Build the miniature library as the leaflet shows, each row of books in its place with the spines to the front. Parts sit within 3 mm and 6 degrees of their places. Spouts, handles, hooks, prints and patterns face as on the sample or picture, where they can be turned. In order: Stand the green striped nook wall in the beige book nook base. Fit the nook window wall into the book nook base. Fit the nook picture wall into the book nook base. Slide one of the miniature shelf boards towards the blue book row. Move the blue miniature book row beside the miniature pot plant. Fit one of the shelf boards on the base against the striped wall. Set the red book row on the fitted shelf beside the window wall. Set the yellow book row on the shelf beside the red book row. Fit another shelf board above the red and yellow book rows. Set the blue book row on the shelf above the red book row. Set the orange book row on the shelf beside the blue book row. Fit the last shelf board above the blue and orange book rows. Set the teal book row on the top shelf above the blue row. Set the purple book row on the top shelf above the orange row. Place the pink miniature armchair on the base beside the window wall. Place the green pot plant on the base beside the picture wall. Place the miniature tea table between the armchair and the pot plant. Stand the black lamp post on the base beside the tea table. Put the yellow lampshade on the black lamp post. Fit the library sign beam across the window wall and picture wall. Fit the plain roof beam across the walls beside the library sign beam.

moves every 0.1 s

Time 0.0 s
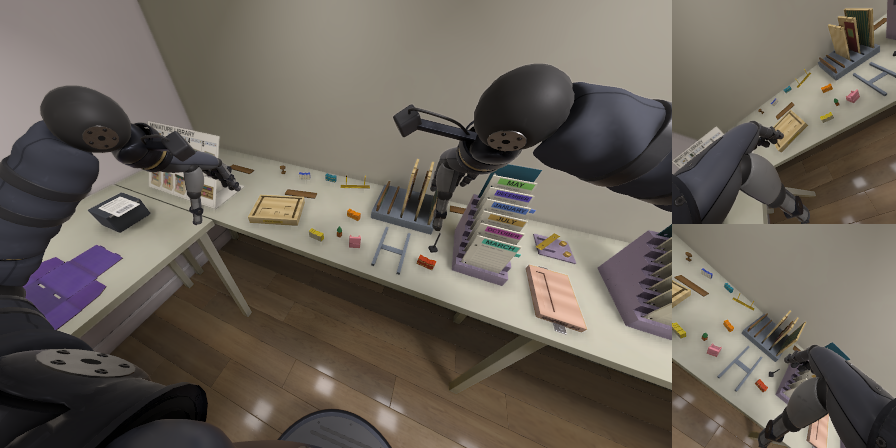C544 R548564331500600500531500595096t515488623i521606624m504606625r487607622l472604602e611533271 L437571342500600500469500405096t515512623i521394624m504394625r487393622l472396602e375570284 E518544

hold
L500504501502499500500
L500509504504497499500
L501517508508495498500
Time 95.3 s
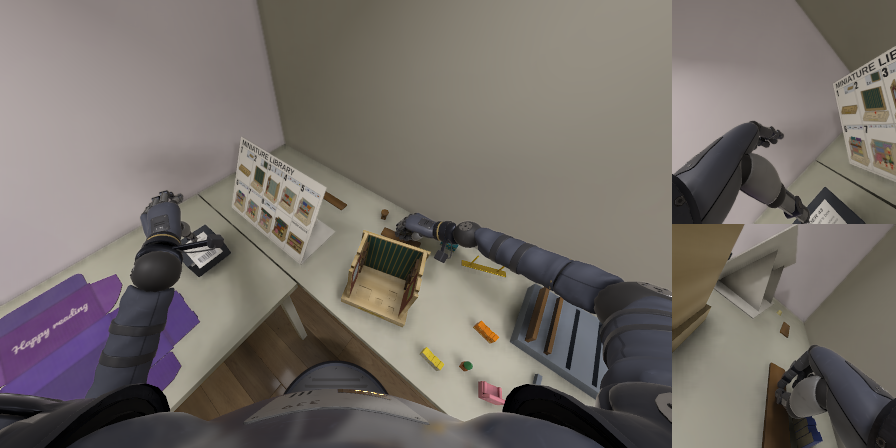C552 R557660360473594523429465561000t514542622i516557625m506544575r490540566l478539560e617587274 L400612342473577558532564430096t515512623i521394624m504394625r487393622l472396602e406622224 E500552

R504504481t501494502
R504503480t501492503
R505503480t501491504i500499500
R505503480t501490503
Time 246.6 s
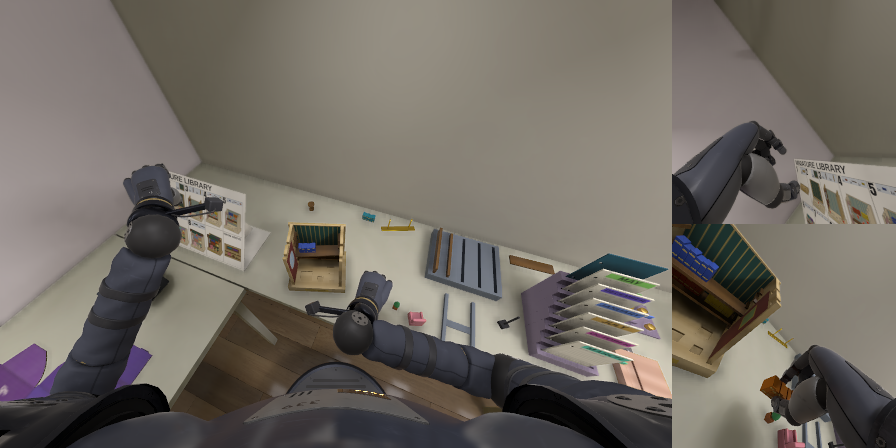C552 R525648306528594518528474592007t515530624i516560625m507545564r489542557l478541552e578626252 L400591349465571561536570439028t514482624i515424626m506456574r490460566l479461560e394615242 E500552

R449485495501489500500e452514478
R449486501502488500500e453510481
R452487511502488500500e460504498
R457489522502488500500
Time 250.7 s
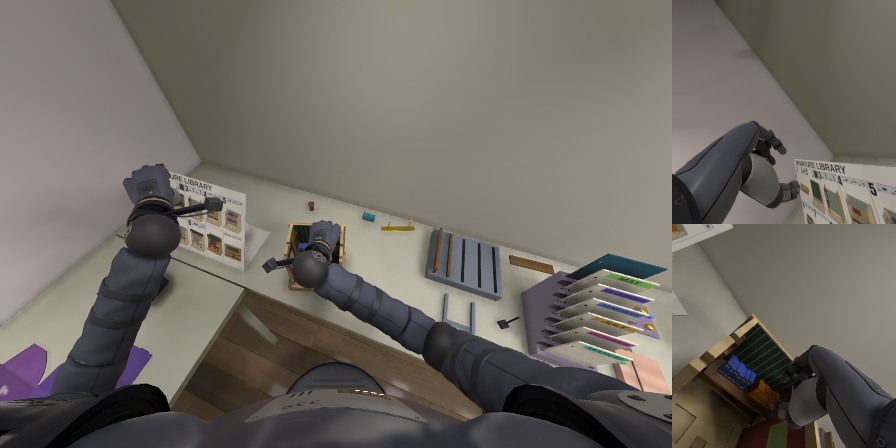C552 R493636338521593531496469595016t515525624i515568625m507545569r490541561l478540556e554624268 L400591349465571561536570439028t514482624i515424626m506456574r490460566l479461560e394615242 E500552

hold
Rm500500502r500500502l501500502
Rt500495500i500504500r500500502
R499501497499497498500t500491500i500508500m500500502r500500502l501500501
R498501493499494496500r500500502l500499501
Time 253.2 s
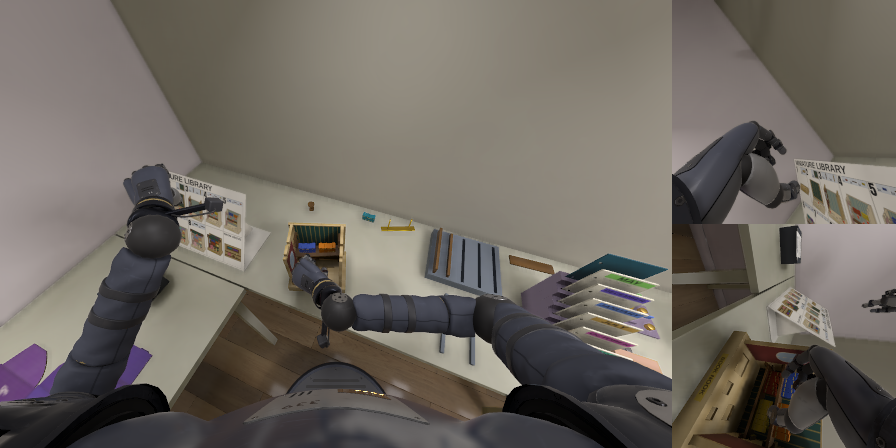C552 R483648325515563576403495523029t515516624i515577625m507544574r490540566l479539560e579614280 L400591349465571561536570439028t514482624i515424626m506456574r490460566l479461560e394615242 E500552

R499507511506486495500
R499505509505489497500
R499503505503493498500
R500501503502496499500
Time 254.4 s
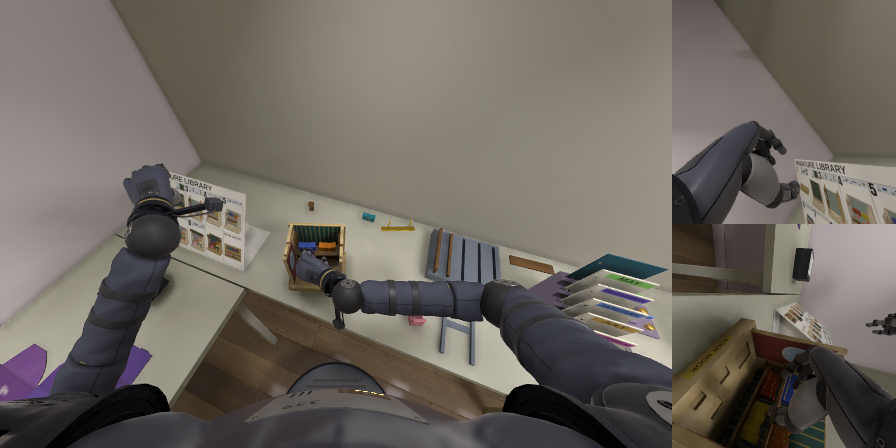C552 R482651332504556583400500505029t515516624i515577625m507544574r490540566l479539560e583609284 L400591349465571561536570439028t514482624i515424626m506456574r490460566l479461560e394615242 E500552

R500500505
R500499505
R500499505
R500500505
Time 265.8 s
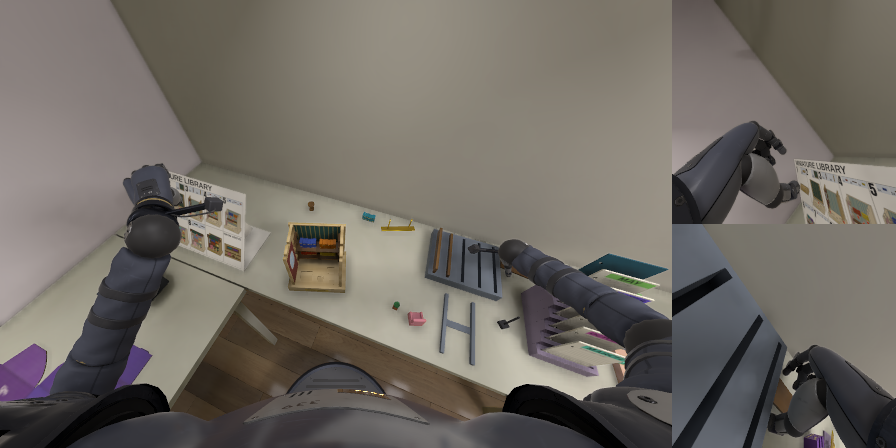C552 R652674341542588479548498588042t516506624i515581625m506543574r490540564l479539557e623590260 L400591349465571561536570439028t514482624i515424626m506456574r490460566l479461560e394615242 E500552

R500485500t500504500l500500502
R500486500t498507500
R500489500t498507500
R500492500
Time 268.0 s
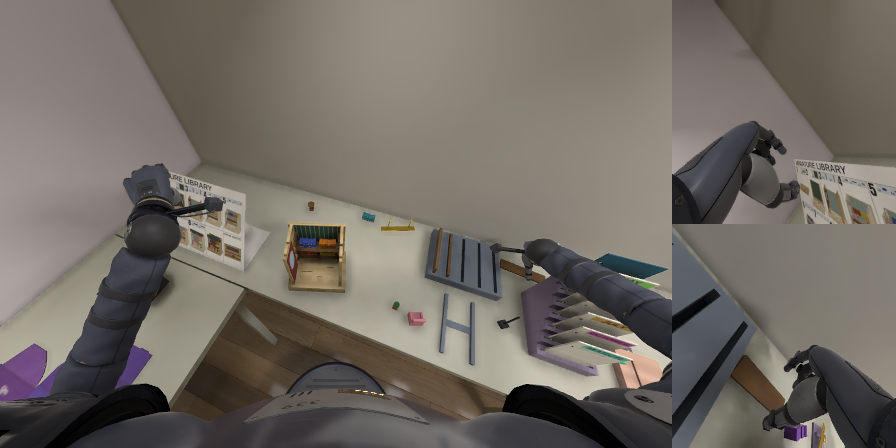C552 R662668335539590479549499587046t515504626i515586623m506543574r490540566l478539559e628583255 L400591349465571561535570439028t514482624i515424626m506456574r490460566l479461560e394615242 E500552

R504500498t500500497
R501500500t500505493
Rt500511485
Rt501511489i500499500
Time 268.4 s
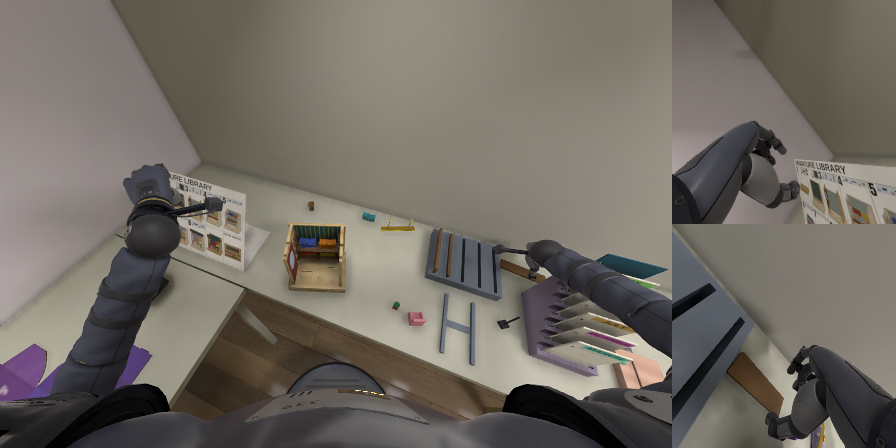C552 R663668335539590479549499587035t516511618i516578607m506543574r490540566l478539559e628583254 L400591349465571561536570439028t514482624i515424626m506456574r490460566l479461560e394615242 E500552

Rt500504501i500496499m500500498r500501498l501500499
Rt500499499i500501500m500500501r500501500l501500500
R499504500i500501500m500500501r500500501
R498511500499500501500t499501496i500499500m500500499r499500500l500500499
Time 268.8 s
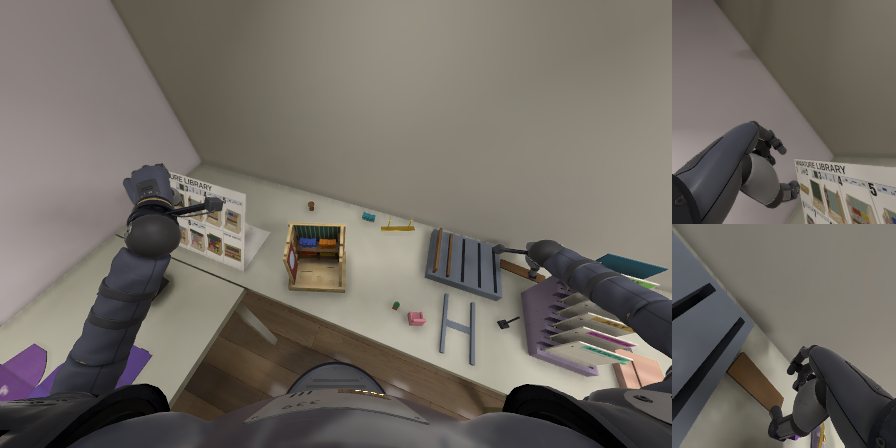C552 R663668335539590479549499587031t516514613i516577607m506543574r490540566l479539559e628583254 L400591349465571561536570439028t514482624i515424626m506456574r490460566l479461560e394615242 E500552

R498517500t500501495i500501500m500500501r500500501l500500501
R499520501t500500499i500499500m501500500r499500500l500500501
R499520500t501501496i500502500m500500501r500500501l500500501
R499517500t500501497
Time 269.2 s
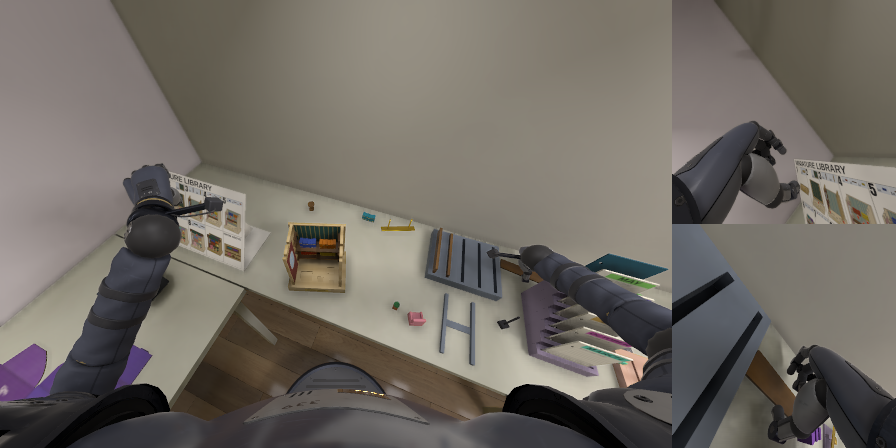C552 R663676335538590478549501587030t516515609i516577607m506543574r490540566l479539560e625588257 L400591349465571561536570439028t514482624i515424626m506456574r490460566l479461560e394615242 E500552

R500511500
hold
hold
Rt501505500i500495501
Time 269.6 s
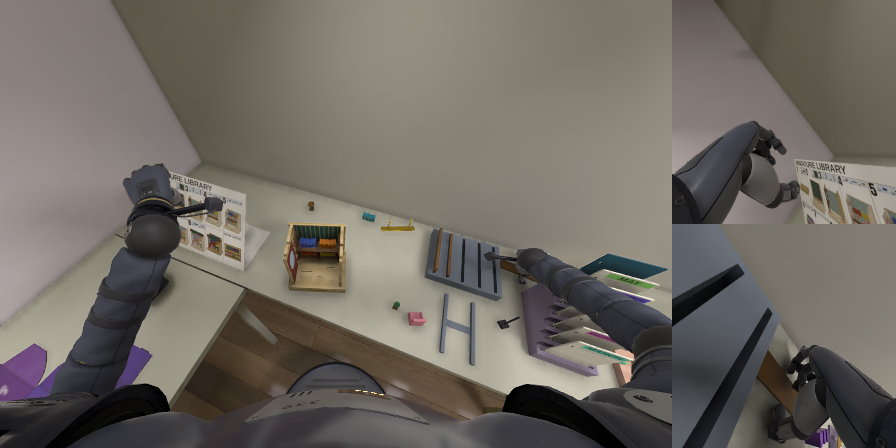C552 R663679335538590478549501587029t516516607i516578607m506543574r490540566l479539560e623590258 L400591349465571561536570439028t514482624i515424626m506456574r490460566l479461560e394615242 E500552

hold
hold
Rt500503500i500495500
Ri501495500
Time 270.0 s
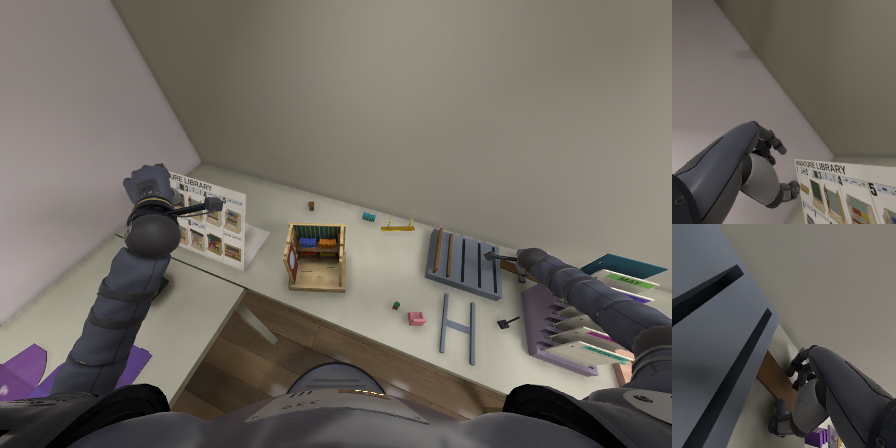C552 R663679335538590478549500587021t517522607i517572608m506543574r490540566l479539560e624590258 L400591349465571561536570439028t514482624i515424626m506456574r490460566l479461560e394615242 E500552

Ri501495500
Rt500498499i500499499
Rt500501499i500497499m500500498r500500498l500500498
Rt500502499m500500497r500500497l501500497
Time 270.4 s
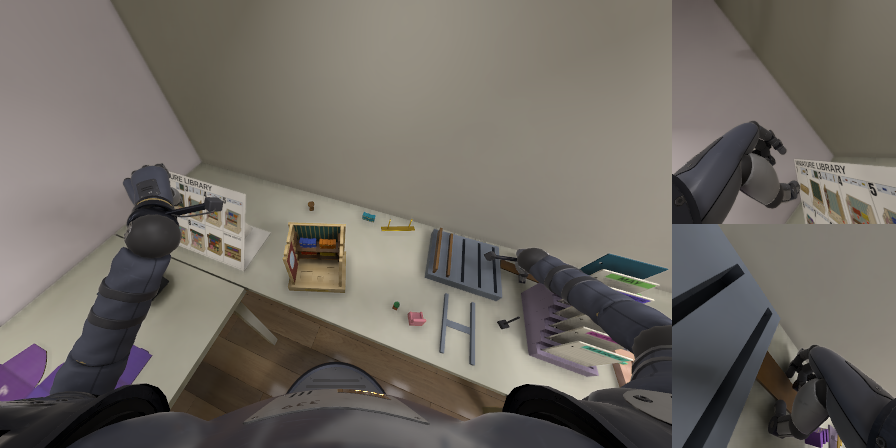C552 R663679335538590478549501587021t516521606i517570607m506543573r490540565l478539559e623590258 L400591349465571561536570439028t514482624i515424626m506456574r490460566l479461560e394615242 E500552

Rt500504499i500496499m500500497r500500497
Rm500500497r500500497l501501497
R500501500m500500497r500500497
Rt500501500i500497500m500500497r500500497l500500498
R500499500t500502499m500500497r500501498l500500498
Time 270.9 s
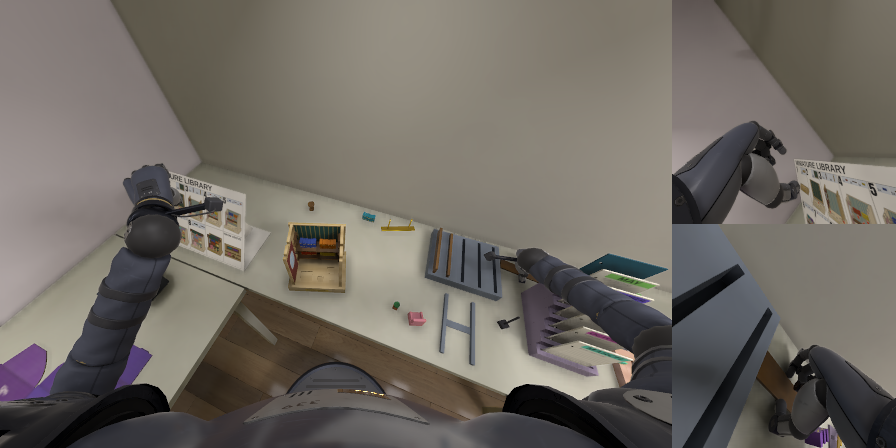C552 R663679335538590478549500587020t516522606i517570607m506543569r490540561l479540555e624590258 L400591349465571561536570439028t514482624i515424626m506456574r490460566l479461560e394615242 E500552

R500494500i501496499
R501488500m500501499r500501499l500501499
R501487500
R500491500i500497499m500500501l500500501
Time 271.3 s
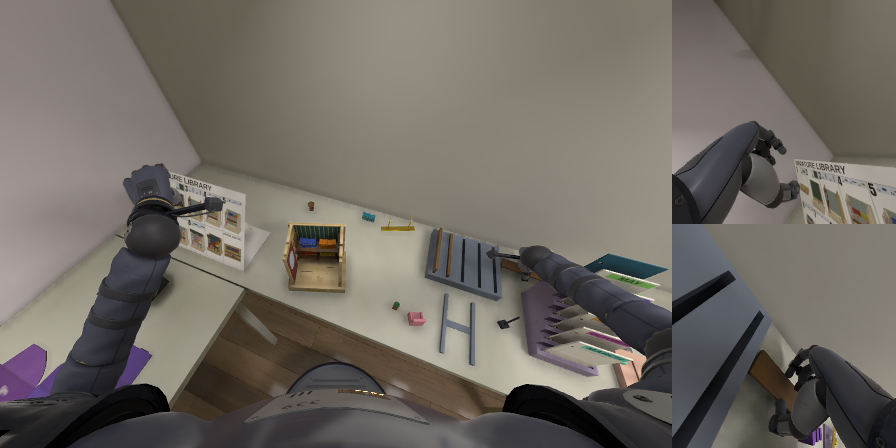C552 R663675335538590478549501587020t517522607i517570608m506544567r490541560l479541554e625588256 L400591349465571561536570439028t514482624i515424626m506456574r490460566l479461560e394615242 E500552

R499496500r500500501
R500498500
hold
hold
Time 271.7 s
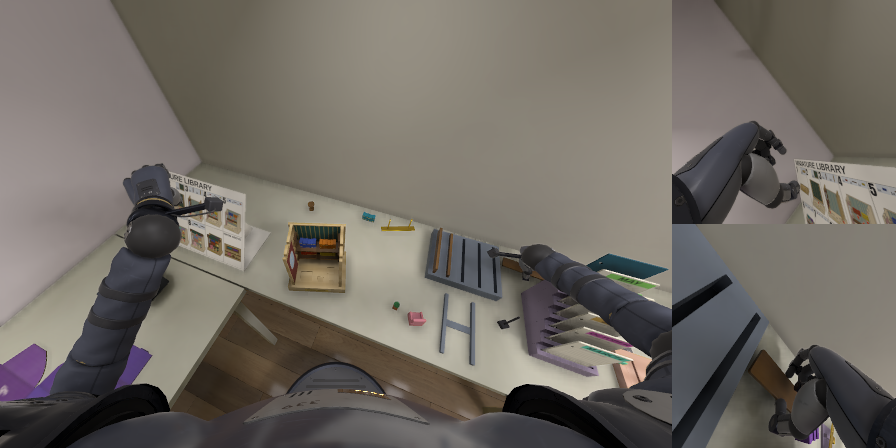C552 R662674335538590478549501587020t517522606i517571608m506544568r490541560l478540555e626587256 L400591349465571561536570439028t514482624i515424626m506456574r490460566l479461560e394615242 E500552

R498491500
R495480501
R490468502e512478495
R485460502500499500500e513475492
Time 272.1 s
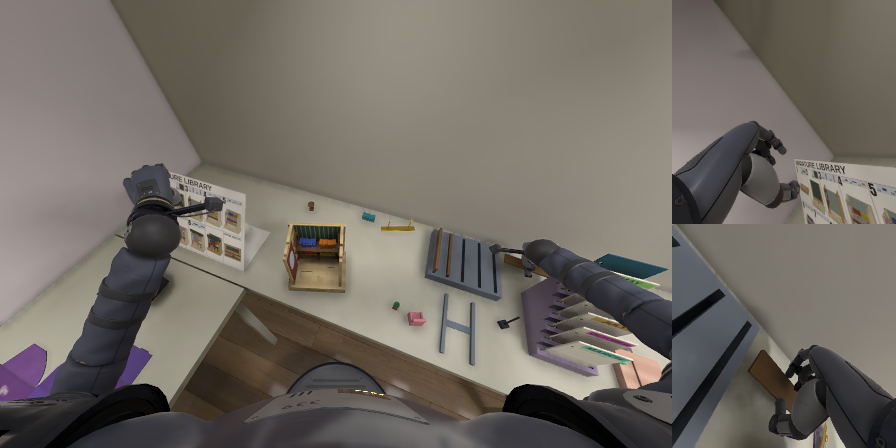C552 R661669335538590478549500587020t517522606i517571608m506544568r490541560l478540555e629582254 L400591349465571561536570439028t514482624i515424626m506456574r490460566l479461560e394615242 E500552

R477458500501498501500e513475488
R469461498501497502500
R461470496500496502500i501496499
R455480494500497501500t501502499r500500499
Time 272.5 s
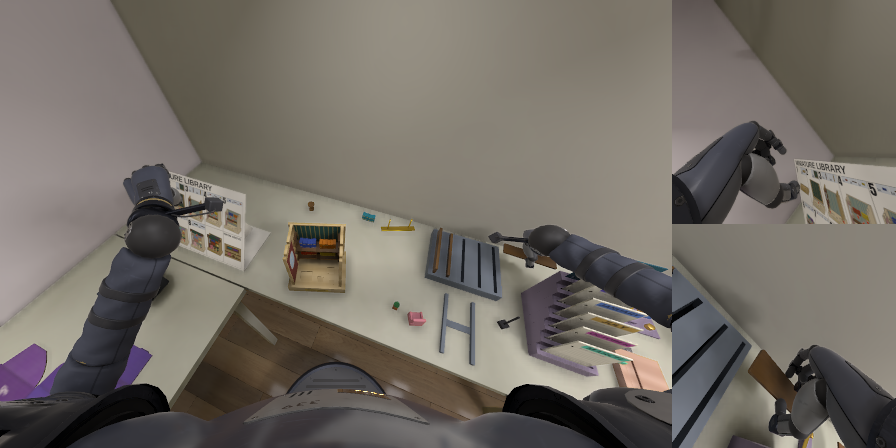C552 R648650335537591481545500589020t517522606i517571608m506544568r490541560l478540555e633573250 L400591349465571561536570439028t514482624i515424626m506456574r490460566l479461560e394615242 E500552

R451493491501497501500i501495498m500500499r500501499l501500499
R451502489501497502500t500503499m500501498r500501498
R452510485500497502500i501494498l500501498
R454513481500497502500i500495498
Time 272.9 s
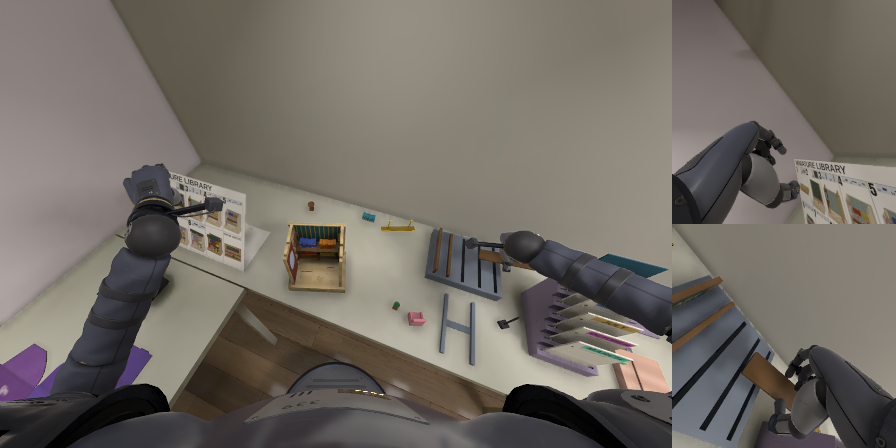C552 R627650330537592484541499591020t517522607i517570608m506545566r490542559l479541553e633574249 L400591349465571561536570439028t514482624i515424626m506456574r490460566l479461560e394615242 E500552

R457517476500497501500t499502500i500496499
R460519472500497501500m500499501r500500501l501499501
R464521469500497501500t500502499m500499502
R467522467l500499502e496511496
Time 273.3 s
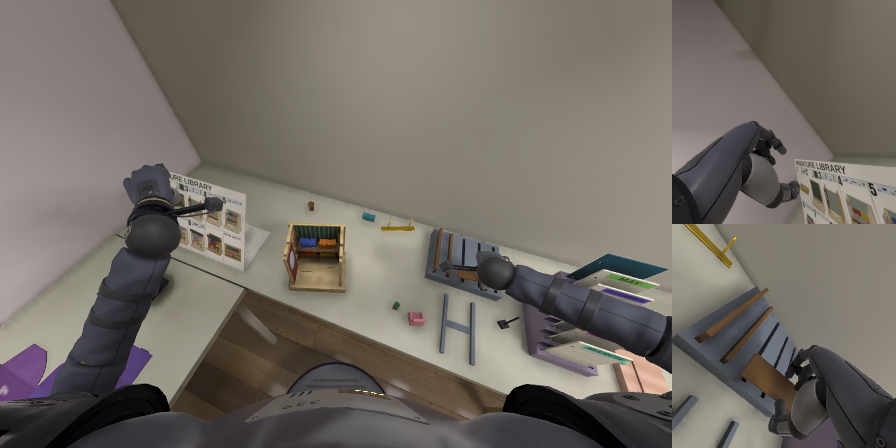C552 R609658319536592486537500593020t517522607i517570608m506544567r490542559l479540554e632579247 L400591349465571561536570439028t514482624i515424626m506456574r490460566l479461560e394615242 E500552

R470524465500500501500
R473523466
R478521470
R484516476
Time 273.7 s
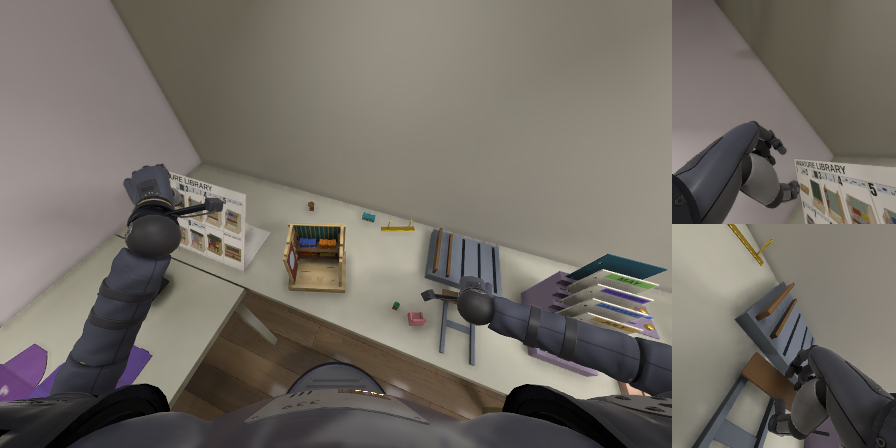C552 R597668305535593487536500593020t517522607i517570608m506544568r490542560l478540555e629586244 L400591349465571561536570439028t514482624i515424626m506456574r490460566l479461560e394615242 E500552

R491510484
R495505491
R498502497
hold
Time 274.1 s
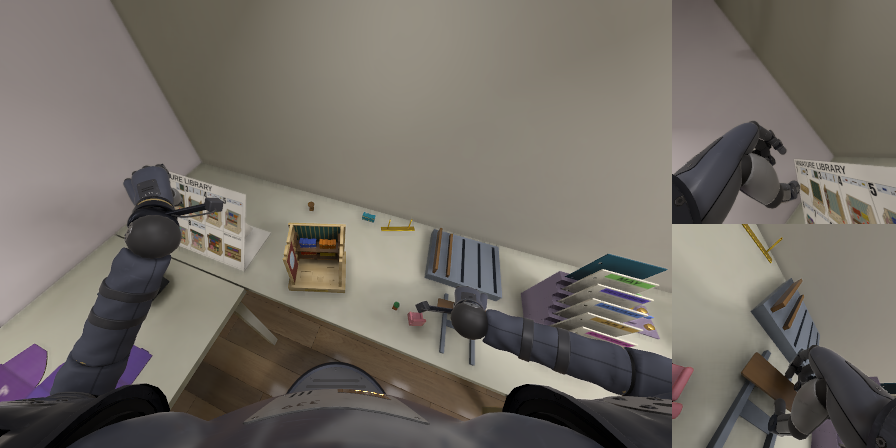C552 R595671300535593486537500593020t517522607i517570608m506544568r490542560l478540555e628588243 L400591349465571561536570439028t514482624i515424626m506456574r490460566l479461560e394615242 E500552

R500500500
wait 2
R500499500501500502500
R501499500503501504500
R501499500504502505500
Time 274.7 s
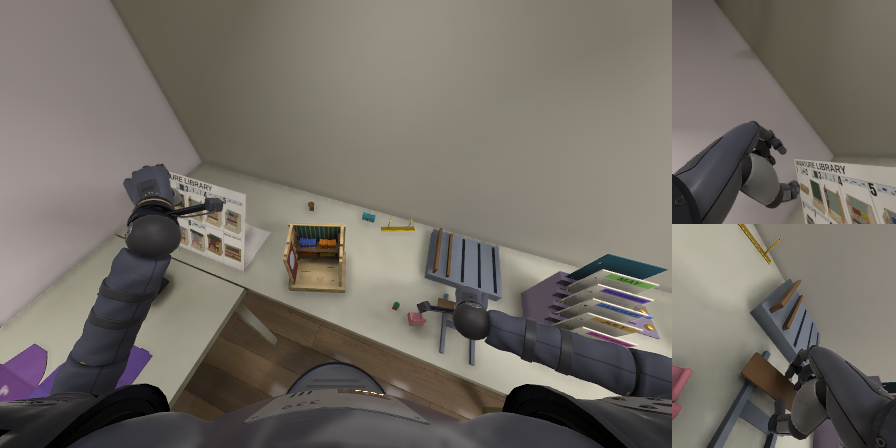C552 R595671300532594488537499593020t517522607i517570608m506544568r490542560l478540555e629587242 L400591349465571561536570439028t514482624i515424626m506456574r490460566l479461560e394615242 E500552

R501501499504502505500
R501506500503501504500
R500512500
R500513500
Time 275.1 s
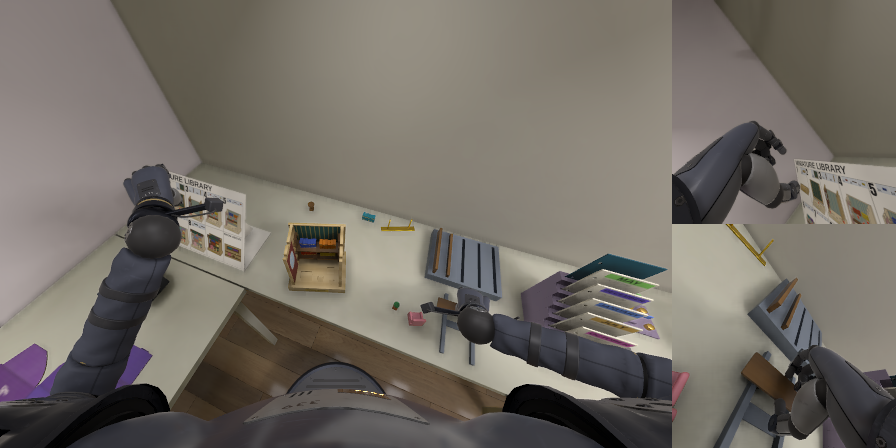C552 R595673300527596491539497592020t517522607i517570608m506544568r490542560l478540555e629586241 L400591349465571561536570439028t514482624i515424626m506456574r490460566l479461560e394615242 E500552

R500510500
R500505500
hold
hold
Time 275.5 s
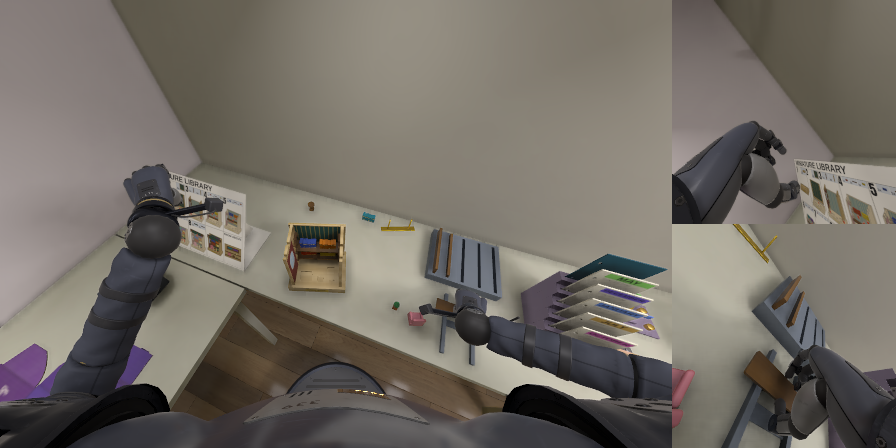C552 R595676300527596492539497592020t517522607i517570608m506544568r490542560l478540555e629588241 L400591349465571561536570439028t514482624i515424626m506456574r490460566l479461560e394615242 E500552

hold
Ri500498499
Rt501500500i500499500
Rt500498500i500501500
Rt500497500i500503500
Rt498495500i500505500
Rt498493502i498509501m500500502r500499502l500500501
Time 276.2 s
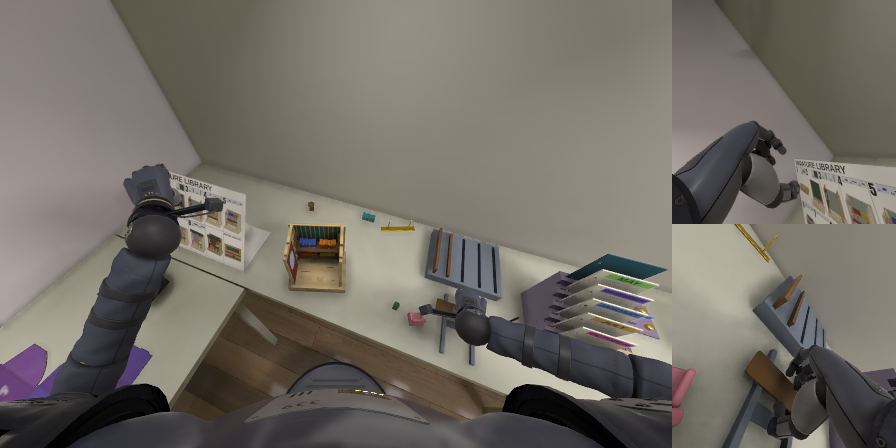C552 R595676300527596491539497592026t516518607i517574608m506544568r490542560l478540555e628588241 L400591349465571561536570439028t514482624i515424626m506456574r490460566l479461560e394615242 E500552

Rt498494503i498508503m500500504r500498503l500500502
Rm500500505r500499505
Rt500499501m500500504l500500502
Rr500500502
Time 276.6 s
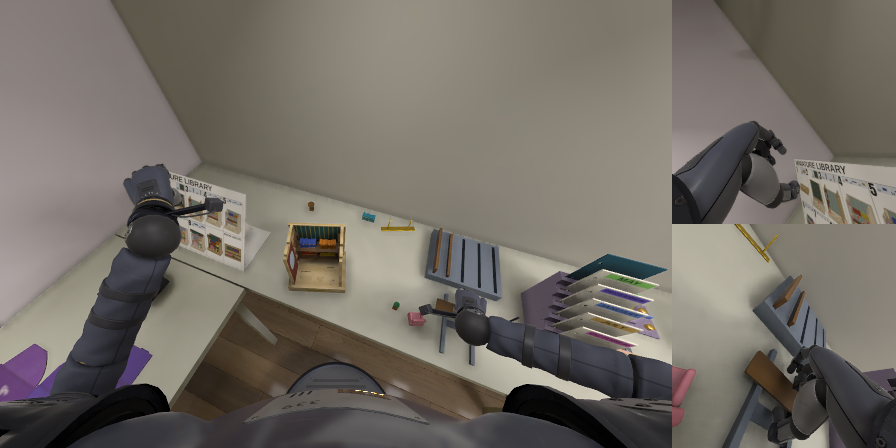C552 R595676300527596491539497592034t515513610i515581611m506544573r490541565l478540557e628588241 L400591349465571561536570439028t514482624i515424626m506456574r490460566l479461560e394615242 E500552

R500495500r500500502l500500502
R500487500m500500501l501499502
R500480500
R500477500
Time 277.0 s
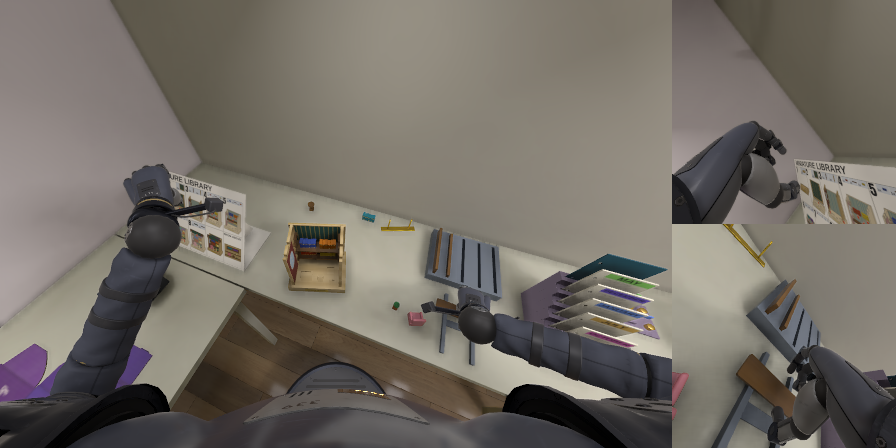C552 R595670300527596491539497592034t516513610i515581611m506544574r490540566l479539559e630585241 L400591349465571561536570439028t514482624i515424626m506456574r490460566l479461560e394615242 E500552

R500480500
R500486500
R500492500
hold
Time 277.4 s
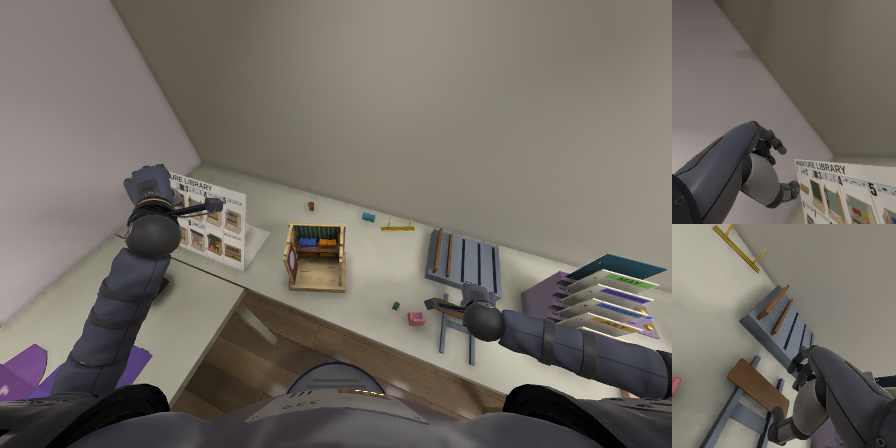C552 R595664300527596491539497592034t516513610i515581611m506544574r490540566l479539559e632581241 L400591349465571561536570439028t514482624i515424626m506456574r490460566l479461560e394615242 E500552

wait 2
Rt500500501i500501502
Rt500496507i499506508
Rt501488513i499515513
Rt499480512i500520510
Rt498481506i501515504
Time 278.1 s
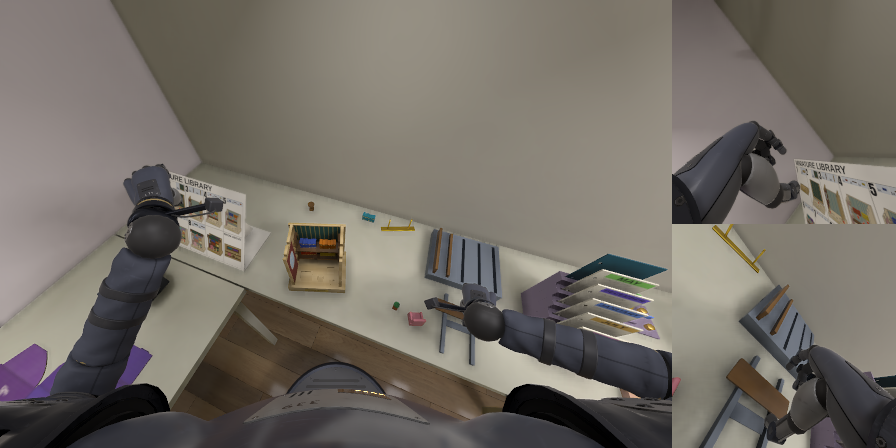C552 R595664300527596491539497592055t516501623i514598624m506544574r490540566l479539559e632581241 L400591349465571561536570439028t514482624i515424626m506456574r490460566l479461560e394615242 E500552

Rt500488501i501508500
Rt500494499
hold
hold
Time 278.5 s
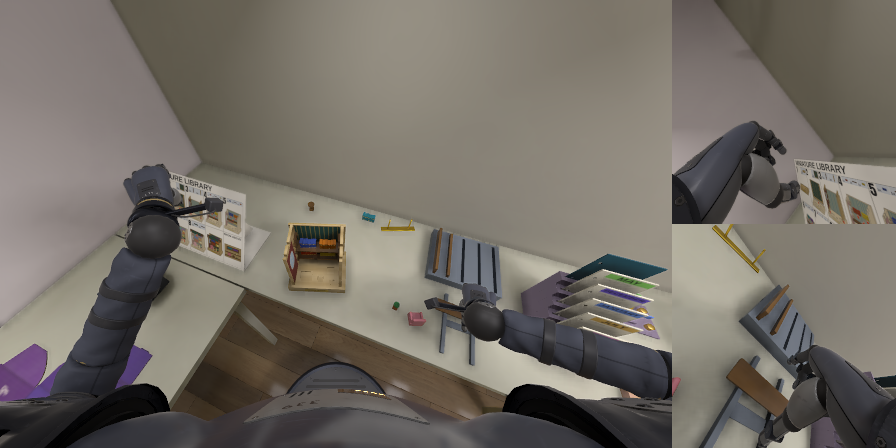C552 R595664300527596491539497592072t515488623i515606624m506544574r490540566l479539559e632581241 L400591349465571561536570439028t514482624i515424626m506456574r490460566l479461560e394615242 E500552

R500499500501500503500t500508501i500492502
R501498499503499507500t500511502i500489502
R501497499505498511500t500514501i500488501
R501496499506498513500t500512500i500489500
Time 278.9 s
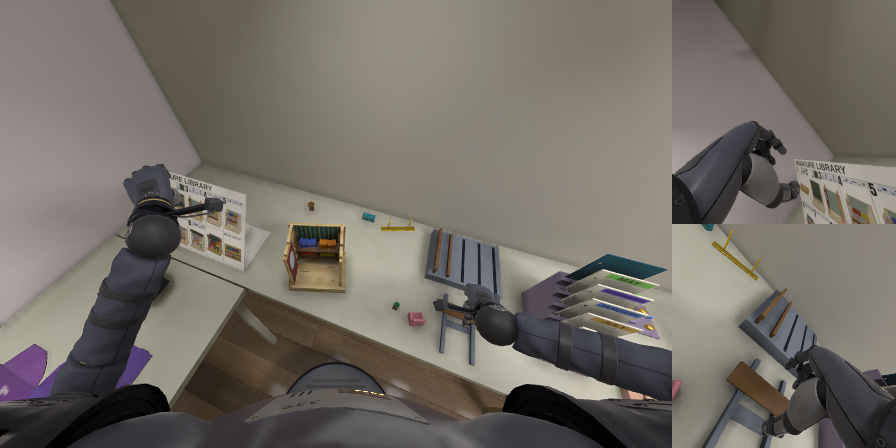C552 R595664300516599497538497593052t515501625i515593626m506544574r490540566l479539559e634576239 L400591349465571561536570439028t514482624i515424626m506456574r490460566l479461560e394615242 E500552

R501496499505498513500t500510500i500489500
R501497499504498511500t500510500i500489500
R500498499502499508500t500504500i500497500r500500499
R500499500501499504500t500501500i500499500r499500500
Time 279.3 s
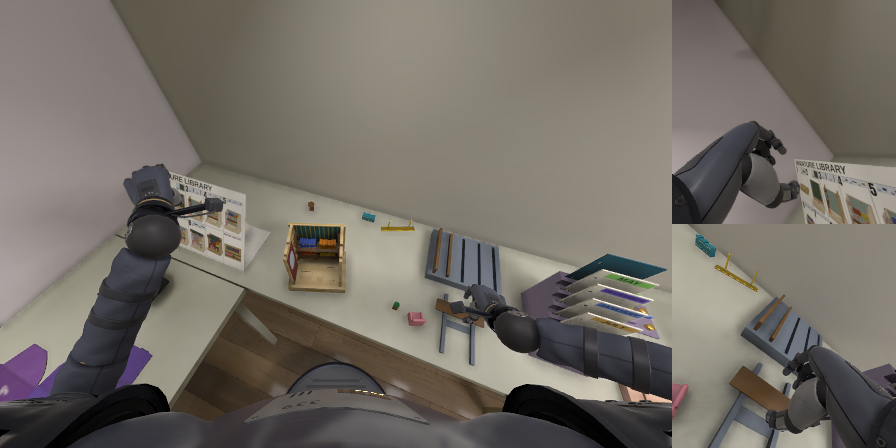C552 R594663300502600502536498593037t515511625i515583626m506544574r490540566l479539559e636567237 L400591349465571561536570439028t514482624i515424626m506456574r490460566l479461560e394615242 E500552

R501500500501500502500t500498500
Rt500503500i501495500m500500499r500500499
R500500500500500500500t500502500i500497500m501500500r501500500
Rt500500499i500499500m500500501
Rt500505499i500495499m500500499r500500499l500500499
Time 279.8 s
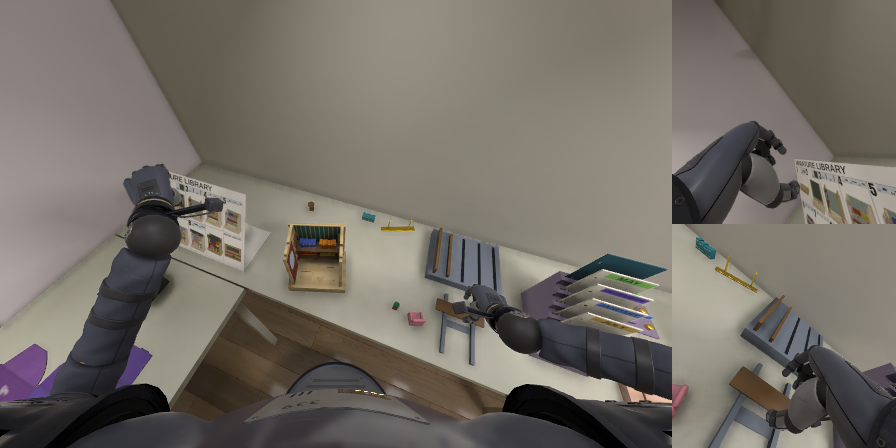C552 R594663300501600502536497593035t515512625i515580626m506543574r491540566l479539559e637566237 L400591349465571561536570439028t514482624i515424626m506456574r490460566l479461560e394615242 E500552

R500501500t500502500i500501500m499500500r499500500l500500501
R500507500500502500500i500501500
R500514500500503499500m500500501l500500501
R500518500500503499500i500501500
